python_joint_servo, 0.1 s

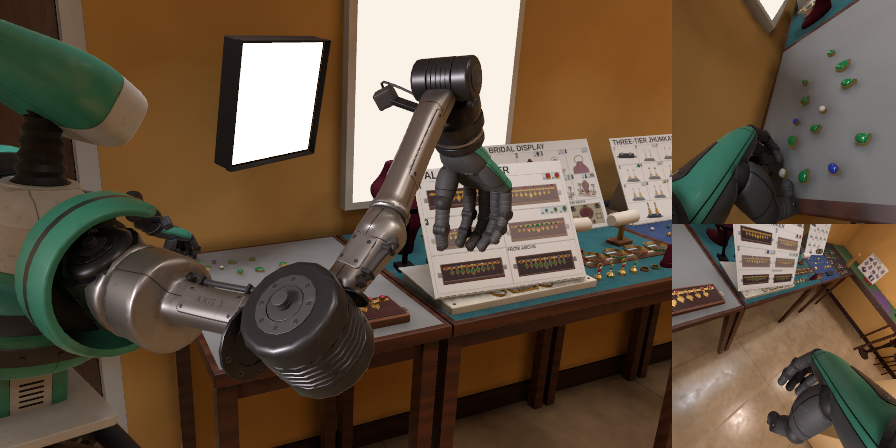R joints 126 85 -78 100 -88 102 -166, 419 -442 338, -19 0 -98, 98 0 -19, 36, tips 15 21 124, 21 72 125, 4 72 125, -12 73 122, -27 75 109. L joints 59 86 -69 99 61 -35 35, 526 461 -2, 7 1 -100, -99 -10 -7, 12, tips 17 -28 107, 17 -66 107, 6 -43 74, -10 -40 66, -21 -39 60. Torso joints 220. Base. Camera -219 -862 600, 67 67 -31, 71 -70 2
right.servo_j([2.194, 1.486, -1.369, 1.738, -1.533, 1.781, -2.891])
right.gripper.move(0.036)
right.move_thumb(0.015, 0.021, 0.124)
right.move_index(0.021, 0.072, 0.125)
right.move_middle(0.004, 0.072, 0.125)
right.move_ring(-0.012, 0.073, 0.122)
right.move_little(-0.027, 0.075, 0.109)
left.servo_j([1.024, 1.492, -1.208, 1.730, 1.059, -0.606, 0.603])
left.gripper.move(0.012)
left.move_thumb(0.017, -0.028, 0.107)
left.move_index(0.017, -0.066, 0.107)
left.move_middle(0.006, -0.043, 0.074)
left.move_ring(-0.010, -0.040, 0.066)
left.move_little(-0.021, -0.039, 0.060)
torso.move(0.220)
base.move(0.000, 0.000, 0.000)

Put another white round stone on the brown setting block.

right.move_thumb(0.015, 0.020, 0.124)
right.move_index(0.021, 0.073, 0.125)
left.gripper.move(0.005)
left.move_thumb(0.017, -0.033, 0.107)
left.move_index(0.017, -0.062, 0.108)
left.move_little(-0.021, -0.039, 0.059)
